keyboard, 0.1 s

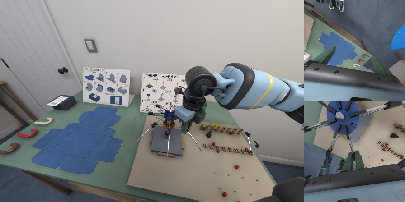R 135 332 263, 0 100 -2, 82 1 57, 8. L -513 65 78, 0 100 0, -98 0 -21, 110. Base. Head -12 36. Camera 1357, 0 59 81, 100 0 0

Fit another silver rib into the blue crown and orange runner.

R> z14
